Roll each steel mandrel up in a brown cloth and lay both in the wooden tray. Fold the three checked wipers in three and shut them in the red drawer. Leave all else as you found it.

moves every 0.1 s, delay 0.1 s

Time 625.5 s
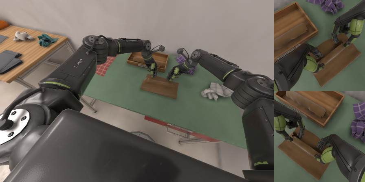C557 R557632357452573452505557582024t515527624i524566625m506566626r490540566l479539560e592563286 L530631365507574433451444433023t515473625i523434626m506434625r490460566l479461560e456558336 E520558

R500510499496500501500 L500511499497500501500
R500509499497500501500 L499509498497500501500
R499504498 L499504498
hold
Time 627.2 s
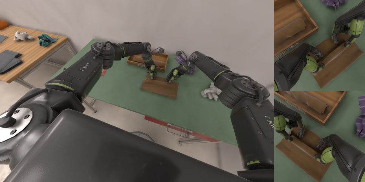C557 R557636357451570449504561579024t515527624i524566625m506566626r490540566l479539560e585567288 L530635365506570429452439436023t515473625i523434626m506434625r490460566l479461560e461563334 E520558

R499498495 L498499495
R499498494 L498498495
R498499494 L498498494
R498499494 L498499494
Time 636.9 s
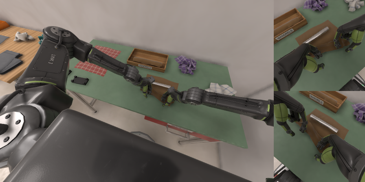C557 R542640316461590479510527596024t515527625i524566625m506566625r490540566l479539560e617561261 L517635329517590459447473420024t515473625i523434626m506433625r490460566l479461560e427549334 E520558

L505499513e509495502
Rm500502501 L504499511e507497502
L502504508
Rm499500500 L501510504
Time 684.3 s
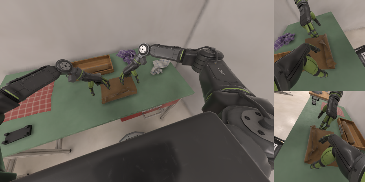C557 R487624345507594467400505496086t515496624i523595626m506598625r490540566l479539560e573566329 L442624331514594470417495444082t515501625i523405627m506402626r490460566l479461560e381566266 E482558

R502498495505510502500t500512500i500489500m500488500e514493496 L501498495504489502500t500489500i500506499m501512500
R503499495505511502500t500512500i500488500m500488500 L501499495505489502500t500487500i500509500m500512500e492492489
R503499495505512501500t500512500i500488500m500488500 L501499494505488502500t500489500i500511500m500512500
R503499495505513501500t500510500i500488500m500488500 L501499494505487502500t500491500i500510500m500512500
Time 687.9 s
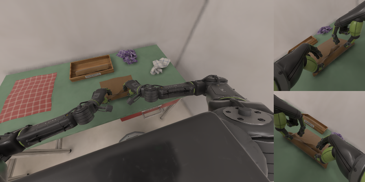C557 R481631331465593514449468580022t515528624i523565625m506565625r490540566l478539560e588589312 L455630322519593532507531405022t515472624i523434626m506435625r490460566l479461560e379588246 E482558

R500504499 L500504499
R501504499 L500504499
R501505499 L500504499
R501505499 L500505499
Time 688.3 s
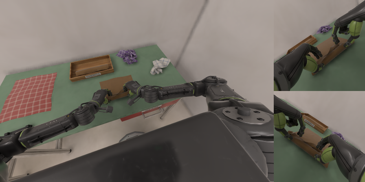C557 R481633331465593514449468580022t515528624i523565625m506565625r490540566l478539560e588590312 L455633322520593532507531405022t515472624i523434626m506435625r490460566l479461560e379589245 E482558

R500504499 L500505499
R500504499 L501505499
R500505500 L500504500
R500505501 L500504501
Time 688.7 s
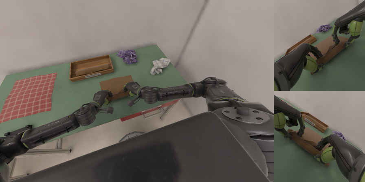C557 R481635331465593514449468580022t515528624i523565625m506565625r490540566l478539560e588591311 L455635322520593532507531405022t515472624i523434626m506435625r490460566l479461560e380590244 E482558

R500504501 L499504501
R500503501 L500504501
R499503501 L500503501
R499502501 L500503500m500500501
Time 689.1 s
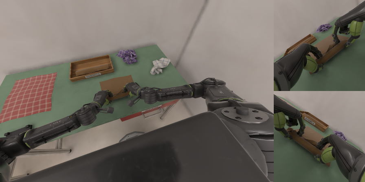C557 R481637332465593514449468580022t515528624i523565625m506565625r490540566l478539560e588592311 L454637323520593532507532405022t515472624i523434626m506435625r490460566l479461560e380591244 E482558

R500501500
L500502499
hold
Li501501499
Rm500499499
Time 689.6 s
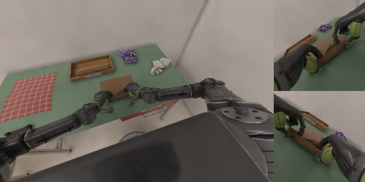C557 R481638333465593515449468580022t515528624i523565625m506566626r490540566l478539560e587592311 L454637323520592533507532406022t515472624i523434626m507434625r490460566l479461560e380591244 E482558

Lm500501500
hold
Rm500499500 Li500501501
Lm499501500
Ri501501500 Li499501501
hold
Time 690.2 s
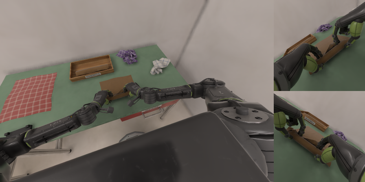C557 R481638333465593514449468580022t515528624i523565625m506566625r490540566l478539560e587592311 L454637324520592533507532406022t515472624i524435625m507434626r490460566l479461560e380591244 E482558

Lm500502500
Rm500498500
R500500500498500500500 L500502499498500500500i500500499m500502499
R500500500496500499500 L499502500496500499500
R500501501494500498500 L499502501494500498500
R500501501493500497500 L499502501492500498500m501501500
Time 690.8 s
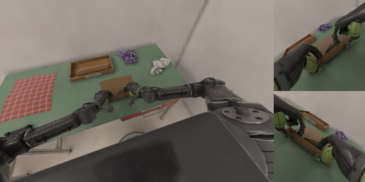C557 R481638333465593512449471581023t515528624i524566625m507566625r490540566l478539560e587591311 L454637324521593531507530405022t515472624i524435625m506435625r490460566l479461560e380591245 E482558

R499500502492500497500i499499500 L499502502491500498500
R499500502492500497500e495489510 L498501502491500497500e498489511
R499500502491500497500m499498500 L499501501490500497500
R499499502490500497500 L499501501490500497500
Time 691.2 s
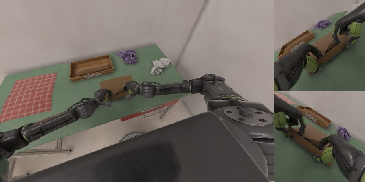C557 R481639334469595502448482583023t515528624i524566625m507566625r490540566l478539560e585588315 L454637325524595520508519402022t515472624i524435625m507435625r490460566l479461560e379587249 E482558

R499499503490500497500 L499501502490500497500
R499499503490500497500m500498499 L499501502489499497500i500501501
R499499503490500497500 L499501502489500496500m499501500
R499500503490500496500m500499499 L499502502489500496500
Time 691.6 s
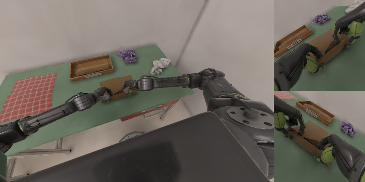C557 R480639335474596487447497585022t515528625i523565625m506565626r490540566l478539560e583584318 L453637326528596506509504400022t515472624i524434625m507435625r490460566l479461560e379583253 E482558

R498500504489500496500 L499502502488500497500
R499500504489500497500 L499502502488500497500
R499500503489500497500i500500501 L499502502488500496500
R499500503490500496500t499501500 L499502502488500496500
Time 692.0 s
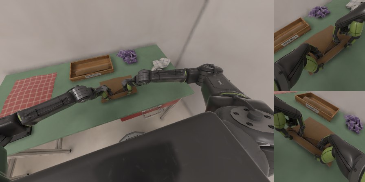C557 R480639336479594472448513584022t515528625i523565625m506565625r490540566l478539560e580580322 L453638327534594491508488401022t515472624i524435626m506435625r490460566l479461560e380580257 E482558

R499500504490500496500m501500501 L499502502489500497500t500500501i500500499
R498500503489500497500i501500500 L499502502489500497500m500499500
R499500503490500497500 L499502502489500497500e505493513
R499500504490500496500t499502499 L499501502489500497500t499498500
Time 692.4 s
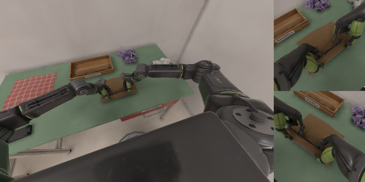C557 R480639337483590459449528581023t515527625i523565626m506565625r490540566l478539560e576578324 L453638328538590478507473404022t515473625i524435625m506435625r490460566l479461560e381578261 E482558

R499500504490500496500t500503499e488495506 L499501503490500497500
R498500503491500497500i499500499 L500501503490500496500
R499500503491500497500 L499501502491500497500
R499500503491501497500m499501500 L499501502491500497500t499497499i499501500
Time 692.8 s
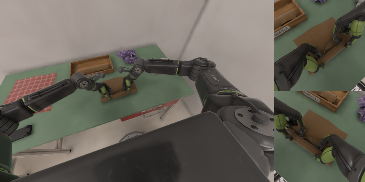C557 R479639338489582444451544575022t515528624i524565626m507565626r490540566l478539560e571577327 L452638329543582462506456410024t515473625i524434625m506434625r490460566l479461560e384576266 E482558

R499500503492501498500 L499501502492500497500
R499500502493500498500 L500501502493500498500
R499500501493500498500 L500501501493500498500
R500500502493500498500 L500501501493500498500t500497499i500501500
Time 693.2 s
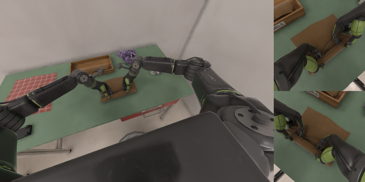C557 R479639339491575434453555569022t515528624i523565625m506565625r490540566l478539560e566577328 L452639330546575452503445417023t515473625i523434625m506434625r490460566l479461560e386577269 E482558

R500501501495500498500 L500501500495500498500t500496499
Rt500499500m501501500
hold
Li501501500
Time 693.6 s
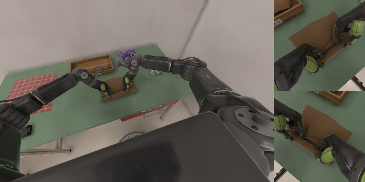C557 R479639340493570429455561565021t515529624i523565625m506564625r490540566l478539560e564578328 L452639330548570447502439421021t515472624i523435625m506435625r490460566l479461560e388577271 E482558

Rm500503501
Lm501499501
hold
Rm500504501
hold
Lm500498500
R500499499501500500500 L500500499501500501500
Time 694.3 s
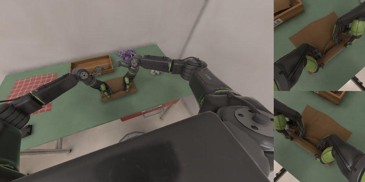C557 R479639340493570429455561565022t515528624i523565625m507564625r490540566l478539560e564578328 L452639330548570447502439421021t515472624i524435625m507435625r490460566l479461560e388577271 E482558

R500499500503500501500 L500499501503500502500i499501500m499498500
R500499501506500502500m499504501 L500498502506500502500m499498501
R499499502508500503500 L499498503508501502500
R499498503509500503500 L499498503509500503500t500498499i500499500m500500501
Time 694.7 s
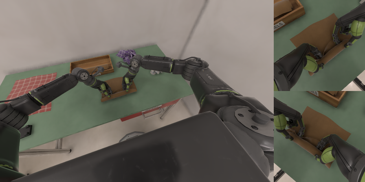C557 R478639340492573432454557568022t515528624i523565625m506565625r490540566l478539560e565577328 L452638331547573450503442418022t515471624i523436625m506434625r490460566l479461560e388577270 E482558

R499497504510500503500t500502500m500501501 L499497504510500504500m500501499
R499497504510500503500t500506499i500498500m500497499r500500499l501500498 L498497505511500504500
R499497504510500503500t500508498m500495498r500500497 L498498505510500503500t499497500
R499498504509500503500l501500497 L498499505509500503500t499498500
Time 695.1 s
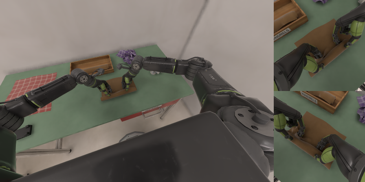C557 R478639343488582445451544576020t516529624i523564625m506565625r490540565l479539559e568577327 L451638334542582463505456410022t515472624i523435625m506434625r490460566l479461560e386576269 E482558

R499499504508500503500t499498501i500502501m501501501r500500499l500500499 L499499505509500503500t500496500i500502500m500502500l500499499
R498500505508500503500i500502500r500500502l500500502e503498500 L498500505509500503500t500499500i501500500m500500501
R498500505507500502500l500500502 L498502505508500502500
R499500504506500502500r500500502l500500502 L498502506507500502500t499496499i500499500m500499500l500500501
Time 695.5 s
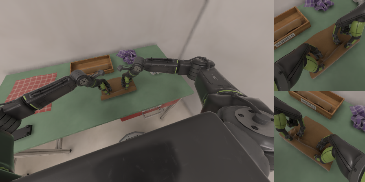C557 R476638346484588455450532580023t516527625i523565625m507565625r490540564l479539558e570576327 L450637337539588473507468405025t516476625i524435625m506435626r490460566l479461559e384576267 E482558

R499501504505500502500 L498503505505500502500t498494499
R499502505504500501500t498502499 L499504505504500502500t498492499
R499503504503500501500 L499505504504500502500t498491499
R499503504502500501500 L499506503t498492499e501500501
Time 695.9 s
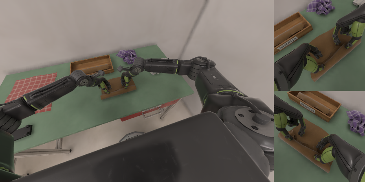C557 R476638349482590461449525582022t516528624i523565625m507565625r490540566l479539560e571576327 L449637341537590479507474404024t516474625i524435625m506434625r490459566l479461560e384576267 E482558

R499502503t498500500 L499506502t498495499
R499501502501500500500 L499504502t497500500
Rt498499500 Lt498502500
L501500499502500500500t498503500
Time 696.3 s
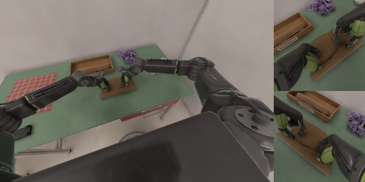C557 R475639350482591463449524582021t515529624i523565625m507565625r490540566l479539560e570576327 L448639342537591479507475403017t515466623i524435625m506434625r490459566l479461560e385576267 E482558

Lt499504501
Lt499504501
Rt499499501 Lt499505501
Lt499505501
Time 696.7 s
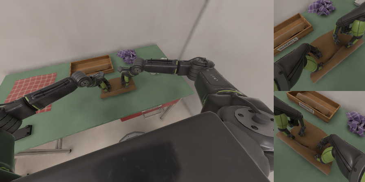C557 R475639350482591463449524583022t514529624i523565625m507565625r490540566l479539560e570577327 L448639342537591481507477403019t514468624i524435625m506434625r490459566l479461560e385576267 E482558

Lt500505501
Lt500505501
R500496499t500499500 L500496499
R500488501 L500488500
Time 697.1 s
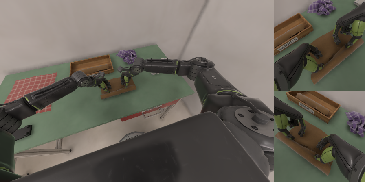C557 R475639350482591463449524582022t514528625i523565625m507565625r490540566l479539560e570576327 L448639342537591481507477403022t515471624i524435625m506434625r490459566l479461560e385576267 E482558

R500483501502500500500 L500482501501500501500
R500483500504499500500t501500500 L500483501503500502500t500499500
R500486498506498500500 L500486499505502504500t500498500
R501488496510497500500 L501488497508503506500
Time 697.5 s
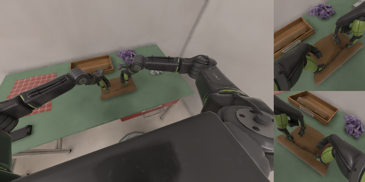C557 R475633351482592466448520583023t515528625i523565625m507565625r490540566l479539560e571574327 L448633342535592483507479402024t515474625i524435625m506434625r490459566l479461560e384574267 E482558

R503491494513496500500 L502491493511504508500
R504493492514495500500 L502493490512505508500
R505494489514496500500 L502493488511504508500
R506494488515496500500 L503493486511504509500
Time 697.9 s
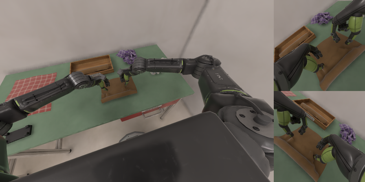C557 R476629349484597483443505582023t515528625i523565625m507565625r490540566l479539560e574573327 L448629340523597497503496400023t515472625i524435625m506434625r490459566l479461560e381573264 E482558

R507494486514496500500 L503495484511504509500
R509496484513496500500 L503496482511504508500e494502489
R509497483513496500500 L503497481511504507500
R509498483513496500500e510504494 L503498480510504507500
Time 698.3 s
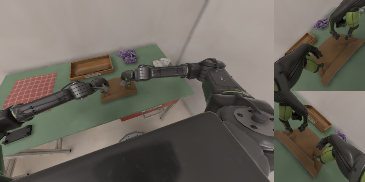C557 R479627344484599503438487578023t515528625i523565625m507565625r490540566l479539560e579575324 L448627334511599513496513401023t515472625i524435625m506434625r490459566l479461560e379574260 E482558

R509499483511496500500 L503499480508504507500
R509499483510497500500 L503498481508503506500
R507499487507498500500 L502499485506502504500
R503499494
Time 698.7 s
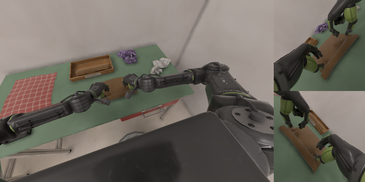C557 R483627338483597517435476572023t515528625i523565625m507565625r490540566l479539560e584578321 L449626327504597524490524403023t515472625i524435625m506434625r490459566l479461560e377577254 E482558

hold
hold
L501499499
hold
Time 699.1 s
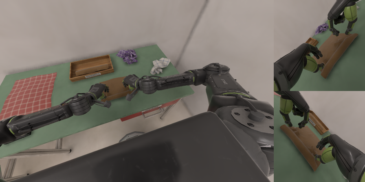C557 R483627337483597519434474571023t515528625i523565625m507565625r490540566l479539560e584578320 L449627326502597526489526404023t515472625i524435625m506434625r490459566l479461560e377578253 E482558

hold
L501499498
hold
hold
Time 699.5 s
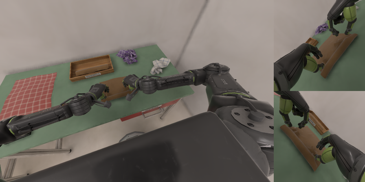C557 R483627337483597519434474571023t515528625i523565625m507565625r490540566l479539560e584578321 L449627326502597526489526404023t515472625i524435625m506434625r490459566l479461560e377578253 E482558

hold
Lt505498500i500495501
Lt528485496i502478501m501487504r500501507l500501501
Lt547467484i503446491m500460504r499493532l500502513
Lt544451468i502437477m499431489r494453553l492480539
Lt518445458i500453475m498437479r494408531l483435536
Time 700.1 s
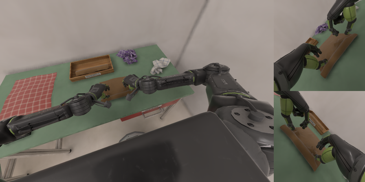C557 R483627337483597519434474571023t515528625i523565625m507565625r490540566l479539560e584578320 L449627326502597526489526404031t544458621i526407626m507417630r489461578l479463564e377578253 E482558

Lt494454463i500477482m498462480r494411499l481422511
Lt491476479l489441485
Lt494491493i501495494m499490490l497476484
Lt494498500i500497496r500493493l500492492
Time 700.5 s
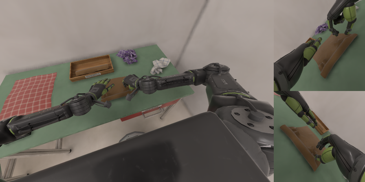C557 R483627337483597519434474571023t515528625i523565625m507565625r490540566l479539560e584578320 L449627326502597526489526404027t561399574i526360601m505354609r483364606l460385593e377578253 E482558

Rt504502500i501505501m500501500 Lr500495495
Rt528515497i502524501m500512503r500499505l500500501 Lt496499501r500496496
Rt546533484i503551492m500545503r498509535l499501516 Lr500498498
Rt544549468i502560480m499564493r494551554l493522540
